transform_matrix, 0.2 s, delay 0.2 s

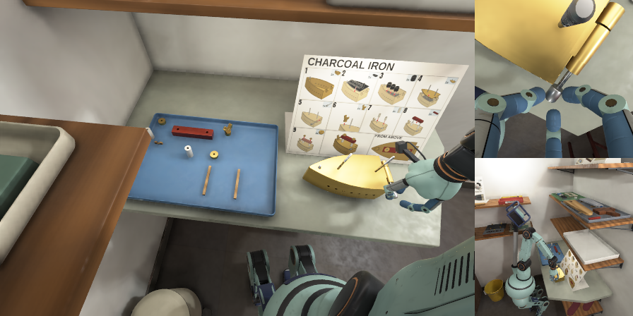R 191 -241 82, 0 -1 -100, -17 -99 1, 23, tips 0 -20 146, 17 10 146, -17 9 146. Base. Head -7 59. Camera 48 202 597, 51 -6 -86, -11 -99 0
matrix: 0.985 -0.172 0.004 0.191 -0.172 -0.985 -0.006 -0.241 0.005 0.006 -1.000 0.082; gripper: 0.023; thumb: 0.000 -0.020 0.146; index: 0.017 0.010 0.146; middle: -0.017 0.009 0.146
base: 0.000 0.000 0.000
head: -0.114 1.029

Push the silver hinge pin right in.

matrix: 0.985 -0.172 0.002 0.183 -0.172 -0.985 -0.006 -0.255 0.003 0.005 -1.000 0.082; gripper: 0.025; index: 0.018 0.010 0.146; middle: -0.017 0.010 0.146
